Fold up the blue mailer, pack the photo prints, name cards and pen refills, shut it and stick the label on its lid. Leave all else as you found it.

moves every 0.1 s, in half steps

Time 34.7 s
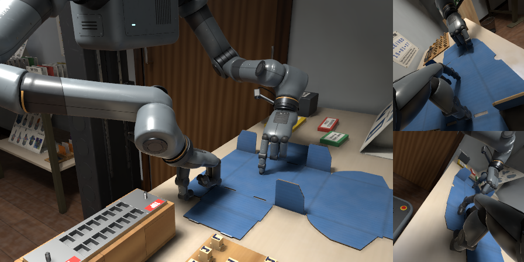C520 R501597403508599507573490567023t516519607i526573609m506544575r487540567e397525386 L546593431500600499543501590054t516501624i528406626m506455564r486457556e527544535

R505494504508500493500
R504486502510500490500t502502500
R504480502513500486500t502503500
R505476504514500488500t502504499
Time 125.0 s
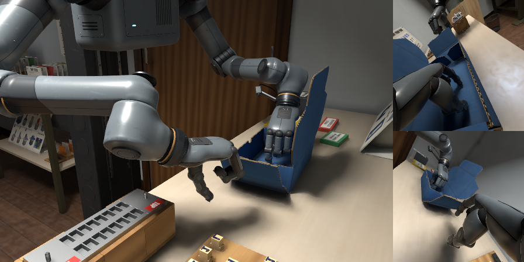C520 R512579380537592516584460535033t517510624i526574625m506544575r487540567e394531393 L551593440500600499537501593023t517481623i526426625m506456575r487460566e526544542

R536502546506500487500t499503500r500499500
R535482545505500488500t500503500m500500501r500500501
R534474538503500489500
R532474539504500491500 Lt499501500i500498500
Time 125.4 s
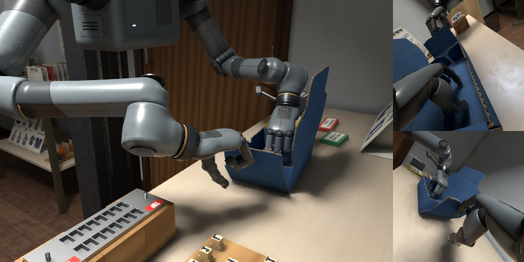C520 R520576390545587519580451534029t517515624i526576625m506544575r487540567e396535397 L551593440500600499537501593023t517481623i526426625m506456575r487460566e526544542

R534478543506500490500
R534484543504500491500i500501500r500500499 Li500498501
R536490546504500491500
R536496546504500491500 Lt499500501
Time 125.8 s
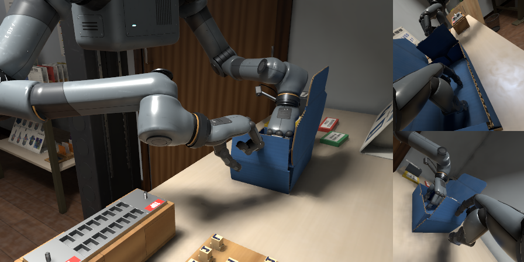C520 R527572399551583522577445532028t517516624i526576625m506544575r487540567e399539399 L551593440500600499537501593024t517482623i526426625m506456575r487460566e526544542

R531502542506500490500 Lt499500501
R524508534504500491500i500502500
R519516526503500494500 Li500497500
R517524522
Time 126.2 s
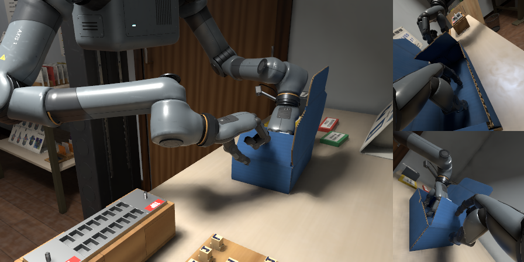C520 R532573407557579524573439530027t517516624i526575625m506544575r487540566e402542403 L551593440500600499537500593023t517481624i526426625m506456575r487460566e526544542

R515528519i500503500
R513530515 Lt499501500
R509532511498496501500i500503500
R501528506498490504500
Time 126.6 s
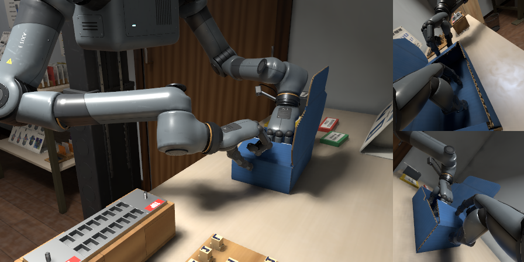C520 R534579411557579524572438531029t517516624i526578625m506544575r487540566e404544405 L551593440501600500537500593023t517481624i526426625m506456575r487460566e526544542

R499526505498486508500
R500524504494484513500t500502500
R504518502494486513500t500507499i499493499m500500498r500500499
Rt500507499i499492499m500500497r500500498 Lt498502500i500497501
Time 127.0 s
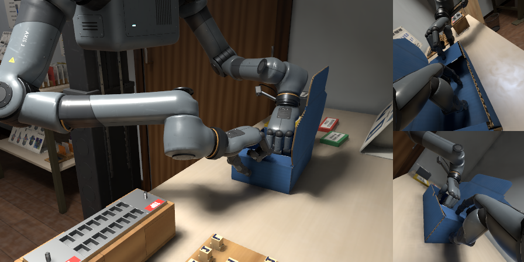C520 R533583412548583527572444541028t517518624i527580625m506544575r487540566e408543400 L551593440501600500537500593023t517481624i526426625m506456575r487460566e526544542

R503506498499498503500m500500497r500500497
Rt501506500i499494500m500500497r500500497
R503502498m500500497
R504502500i499494500m500500497r500500497
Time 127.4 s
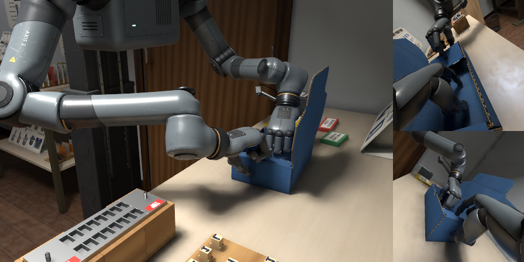C520 R533583412547584527573445542024t516520624i526576625m506544571r487540563e408543400 L551593440500600499537501593024t517481623i526426625m506456575r487460566e526544542

Rt501504499i500496499m500500497
R504504500498496504500t501506499i500495499m500500499r500501499
R505504501494492510500m500500501r500501501 L501522506498500501500
R505506501492490514500t501507499i500495499m500500502r500500502 L501522506497500502500
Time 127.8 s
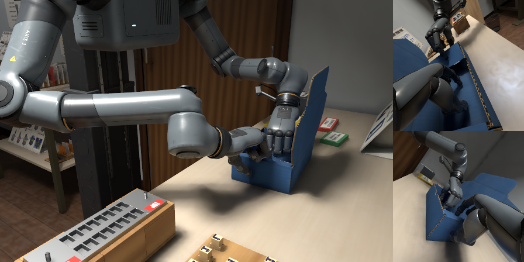C520 R533584412544586527573449545022t517521623i526575624m506544569r487541561e410542398 L551593440500600498537501593024t517481623i526426625m506456575r487460566e526544543

R504506502492488514500m500500502 L501522506497500502500
R504508502492488514500i500495500 L500520504495502503500t499502501
R504508502490488515500r500500501 L503520505493502504500
R504508502490488515500 L503520505491500505500t500502501i500501500
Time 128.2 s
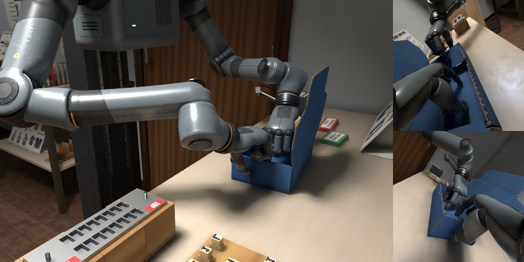C520 R533584412534591525574458553020t516523623i526574624m506544571r487540563e414540393 L551592440500600496537504593025t516482623i526423626m506456575r487460566e525544544

R504508502489488513500 L503520505491500505500i500502499
R503510505487486517500m500500501 L501520506490500506500i500502499
R503512505482484522500 L501520506488500507500
R503512505479484524500 L501518506486500508500i500501500
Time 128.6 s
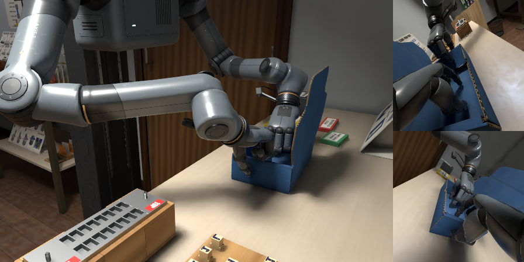C520 R533585413519596518571474565018t516524623i526573625m506544570r487541563e420538389 L551592440497599490537511592024t516481624i526425625m506456575r487460566e524544545

R503512505477484525500t501504500i499494499 L503518505485500506500
R502512503476488526500 L503520505487500505500
R502512503476492526500t501504500 Lt500503500
R502510503476496523500t501504500
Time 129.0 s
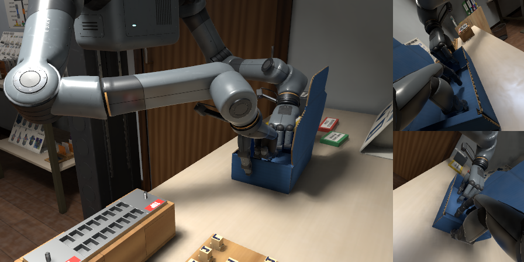C520 R533586413501600501568498573015t516526623i526570624m506544569r487541563e430535385 L551591441495598483536518592022t517480623i526426625m506456575r487460566e523544547

R504508502478498522500t501505500i500496500m500500502
R504506502480500521500t501505499i500496500m500500501
R504506502479500519500t501506499i500495500r500500499 Lt499504501
R503506501485500513500t501507498i499494499m500500498r500501498
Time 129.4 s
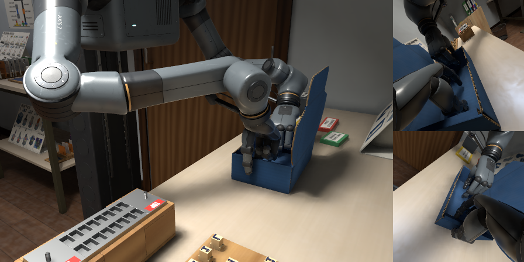C520 R532587414488598487566517573012t516527623i525568624m506544571r487541563e438534384 L551592441495598483536518592023t517480623i526426625m506456575r487460566e523544547

R504504500492500507500t501508498i499494498m500500497r500500497
Rt501506499i500496499m500500497r500500497
Rt501504500i500499500m500500497r500500497
Rt501502500i500500501r500501499
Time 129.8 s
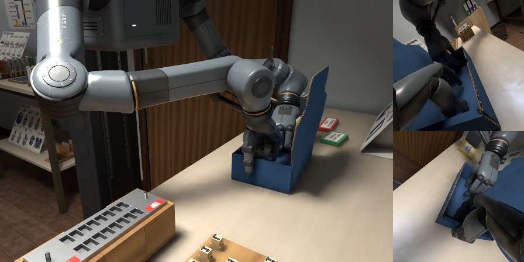C520 R532587413484597482565524572010t516529623i525565624m506544568r487541560e440534384 L551592441495598483536518592023t517481623i526426625m506456575r487460566e523544547

R503502501i500500501m500501500r500501501
Rt500501500i500501500m500500502r500500502
Rt500501500m500500503r500499503
Rt501510497i499493498m500500503
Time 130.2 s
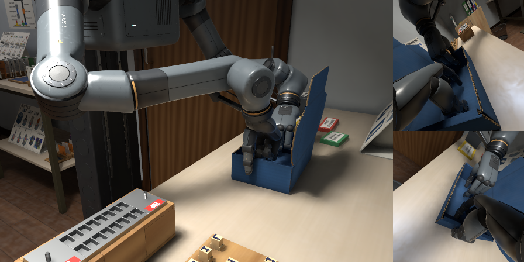C520 R532587414484597482566524572012t516527624i525567624m506544568r487541561e440534384 L551592441495598483536518592023t517481623i526426625m506456575r487460566e523544547

Rt503519494i499485495m500500501r500500501 Lt499504502
R501502497503500501500t503519494i499484495m500500499r500500499
R501500497503500498500t503519494i499485495
R500498496508500493500t503520494i499485495
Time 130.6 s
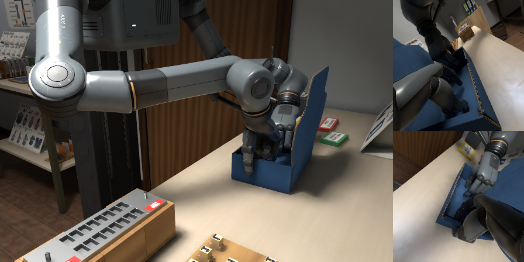C520 R532587413484597483566523572008t515530623i525564624m506544569r487541562e439534384 L551591441495598483536518592023t517481624i526426625m506456575r487460566e523544547

R497496495515500487500i499484495m500500499r500501499 Lt498505500
R496494493521500481500t504521493i499482494
R497494490525498479500t504523492i498482493m500500499r500501499
R498494492525498479500t505524492i499481493r500500499
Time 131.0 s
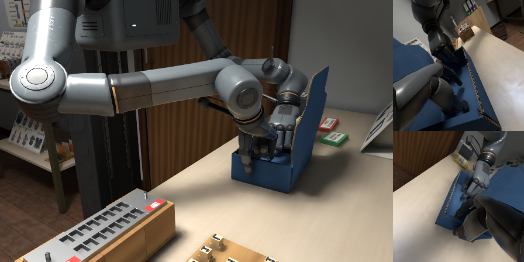C520 R531586413497600497567504574004t515533623i525562624m506544567r487542560e431534384 L551591441495598483536518592023t517481624i526426625m506456575r487460566e523544547

R498496492525500479500t505524491i499480492m500500499 L499522503
R498496492525500479500t505524491i498478491r500500499
R498498492525500479500t505525490i498476490
R499498494525500479500t505525490i498475489m500500499 Lt498505500
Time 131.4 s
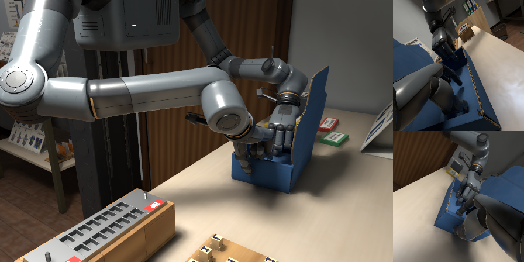C520 R531585412512598513566482573002t515535622i525562624m506544567r487542559e423536386 L551591441495598483536518592023t517481624i526426625m506456575r487460566e523544547

R497498495525500479500t506526489i498473487r500500499
R499500494519500485500t506527488i498472486
R500500496509500492500
Rt506528487i497470485m500500499
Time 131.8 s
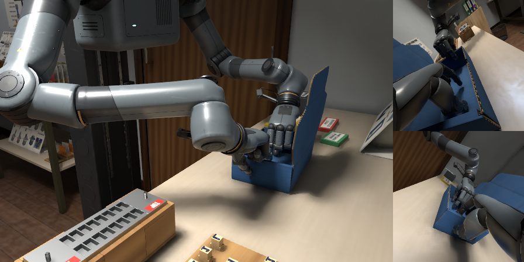C520 R530585411525593527563463569001t514536622i525562625m506544566r487542558e419537388 L551591441495598483536518592023t517481623i526426625m506456575r487460566e523544547

hold
Rt507530486i497468483r500501499 Lt498506501
hold
R502498499t507531485i497466481m500501499
R500496500
Rt508532484i497465480r500500499
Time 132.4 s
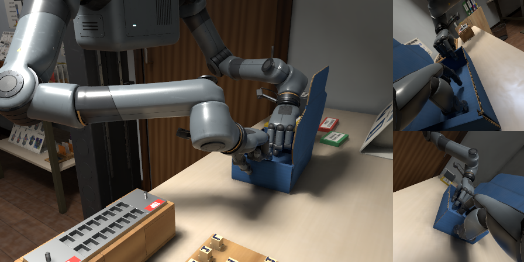C520 R530585412525593527563463568001t514536622i525562625m506545564r486543557e419537388 L551591441495598483536518592024t517481623i526426625m506456575r487460566e523544547

hold
Lt498505501
hold
R501498497503498498500
R500498496511498491500
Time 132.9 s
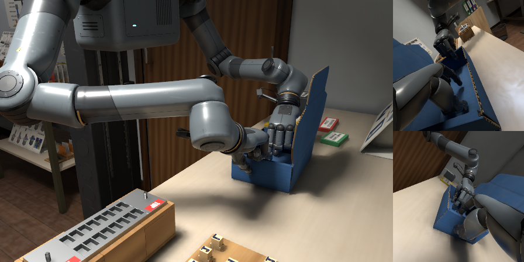C520 R530585412525593528563462568001t514536622i525562625m506545564r486543556e419537389 L551591441495598483536518592023t517481623i526426625m506456575r487460566e523544547

R497500495521498484500
R496500493525498479500
R496500493524500477500
R498498497517500486500 Lt498505501
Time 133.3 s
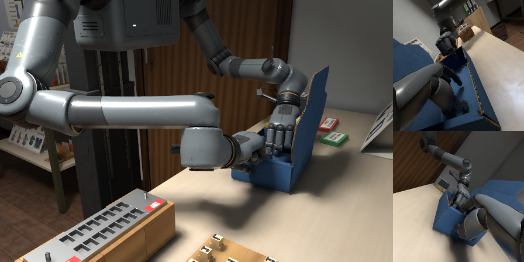C520 R530585411537583541556445561000t515538621i525561624m506545564r486543556e417541393 L551591441495598483536518592023t517481623i526426625m506456575r487460566e523544547

R501498497
hold
hold
hold
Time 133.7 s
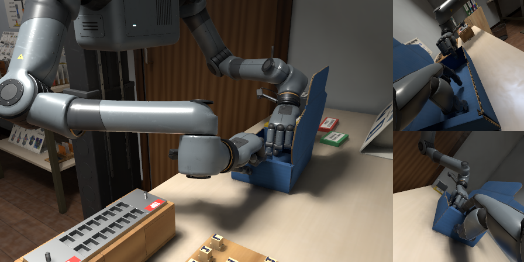C520 R530585411539582543556443560000t515538621i525560624m506545564r486543556e417542394 L551591441495598483536518592023t517481623i526426625m506456575r487460566e523544547

hold
R503496501491498508500t507524490i498473486m500500499 Lt498506501
R504496502480498518500t506517494i498479491
R505496504476498523500t505511497i499485494
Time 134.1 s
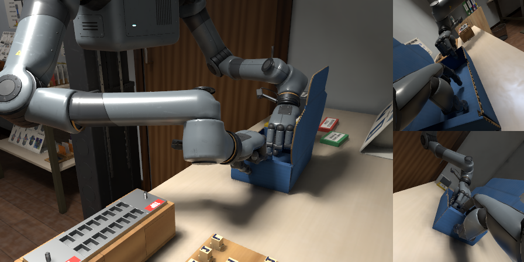C520 R530585411532587536559452564000t515537622i525559624m506545563r486543556e417539391 L551591441495598483536518592023t517481624i526426625m506456575r487460566e523544547

R507498505475498524500t504508498i499489496 Lt498506501
R507498505473498525500t503507498i499493497
R506498506473500525500t503506498i500495498
R505502504473500525500t503505499i500497499
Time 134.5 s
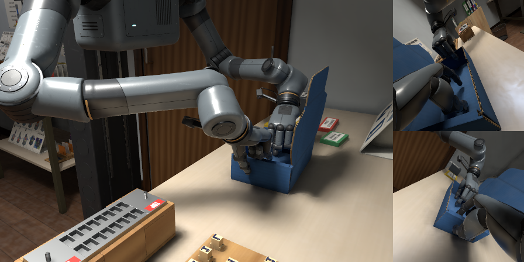C520 R530585412513598515566480572000t516535623i525558623m506545563r486543556e422535385 L551591441495598483536518592023t517481624i526426625m506456575r487460566e523544547

R506504503473500525500t502504499i500498499
R506506503475500524500
R506508503475500521500t501505499m500500501
R506506503477500520500i500498500m500499501r500500501
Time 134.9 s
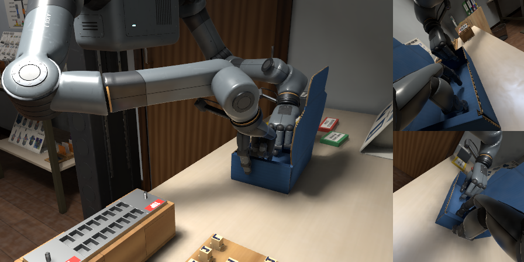C520 R531586412496600496567505574001t517535623i525559623m506545564r486543556e430533382 L551591441495598483536518592023t517481624i526426625m506456575r487460566e523544547

R505506501479500519500t501504499m500499502 Lt498507501
R504506500483500514500r500499502
R504504500488500511500
Rm500500501
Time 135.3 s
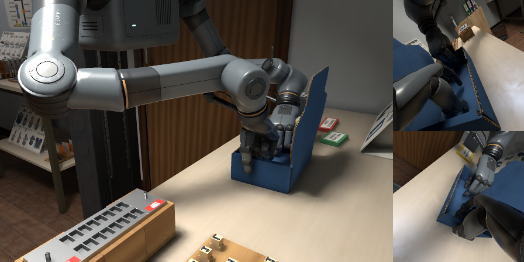C520 R531586412486598485566520572001t517535623i525559624m506544565r487542558e437532382 L551591441495598483536518592023t517481624i526426625m506456575r487460566e523544547

Rt500503499i500498499m500500501r500500501
R502502499498500501500m500500502 Lt498507500
Rt500504499
R503504498 Lt499507500
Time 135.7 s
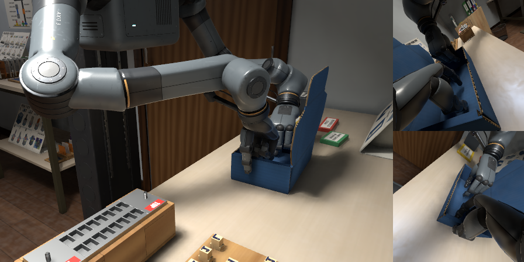C520 R531586412486598484566521572001t516535623i525560624m506544566r487542559e437532382 L551591441495598483536518592023t517481624i526426625m506456575r487460566e523544547

Rt501506499i500495499r500500501
Rt502516495i499486495 Lt499508500
R503504498502500499500t504527488i498476488
R502502496509500492500t505534482i497469482m500500499r500500498
R500500496517498486500
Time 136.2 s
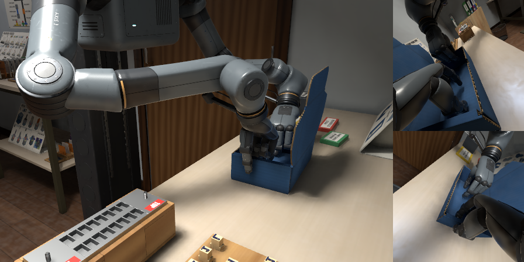C520 R531586412490599489567515573000t515537623i524554622m506545565r487542559e436532382 L551592441495598483536518592024t517481623i526426625m506456575r487460566e523544547

R500498496524498482500t506534482i498474485m500500498r500501498
R500498496525500479500r500501498 Lt499507501
R500496496526500478500
R500496496526500478500i498472484
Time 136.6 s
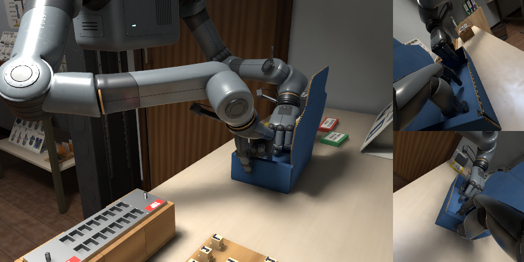C520 R530585412506600506567492574000t515538622i524556623m506546564r486543557e427533383 L551592440495598483536518592024t517482623i526426625m506456575r487460566e523544547

R500496496525500479500 Lt498506502
R500496496523500480500 Lt498505502
R501498497515500487500
hold
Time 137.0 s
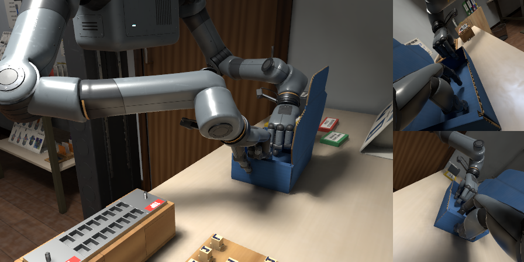C520 R530585411517597518565475571000t515539622i524556624m506546564r486543557e421534385 L551591441495598483536518592024t517481624i526426625m506456575r487460566e523544547

R504498500503498501500t507531484i498471482
hold
Lt499506500
Rt506528486i498473484
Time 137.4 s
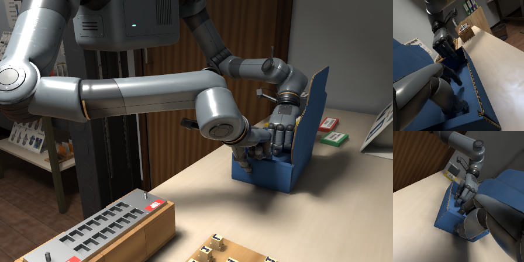C520 R530585411517597519565475571000t515539622i524556624m506546564r486543557e421534385 L551591441495598483536518592023t517481624i526426625m506456575r487460566e523544547

R504500502492500509500t505522491i499479489m500500499
R506504506480498518500t504516494i499485492
R508504507476498523500t503512496i499488494
R507506505476500523500t503510497i500491496
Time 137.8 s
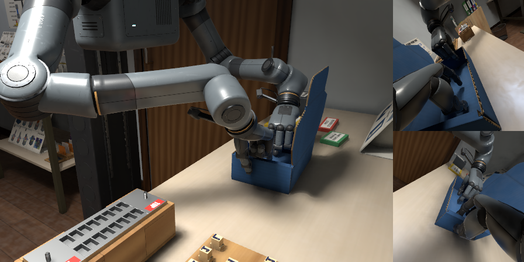C520 R531585412505600505567493574000t515537622i524556623m506546563r486543557e425533383 L551591440495598483536518592024t517482623i526426625m506456575r487460566e523544547

R506512503484500516500t502509497i499493497
R503518501t502508498i500495498
R502522499t502507498i500496499
R502526499t502507498i500497499
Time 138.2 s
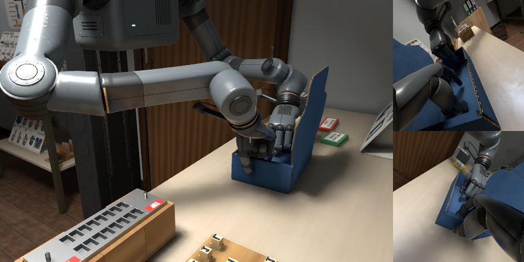C520 R531586412501600501567499574000t515536623i524556623m506546562r486543557e429533382 L551591441495598483536518591024t516481623i526426625m506456575r487460566e523544547

R499528498t502507498i500498499
R499528498i500497499m500499502
R498528497i500498499
Lt501506501
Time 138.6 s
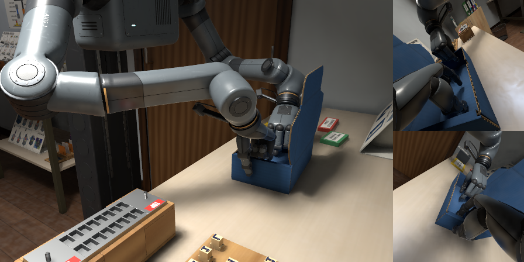C520 R531587412502600500567499574000t515534623i524555623m506546560r486543557e429533382 L551591441495598482536518591023t516481623i526426625m506456575r487460566e523544547

Ri500499500
hold
hold
hold
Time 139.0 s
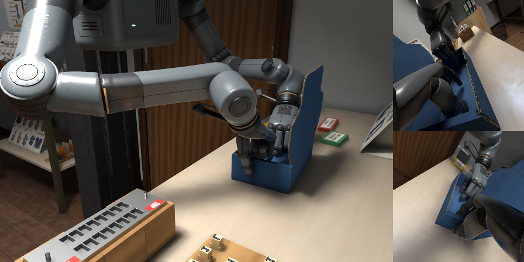C520 R531587412502600500567499574000t515534623i524555623m506546560r486543557e429533382 L551591441495598482536518591023t516481623i526426625m506456575r487460566e523544547

R498514497505500501500t501504499i500499500m500500502 Lt501506501
R498502497510500497500t499500500i500500499m500500501
R500496500514500492500t500499500i500501500 Lt501506501
R503490501513502490500t500498500i500502500m500500499
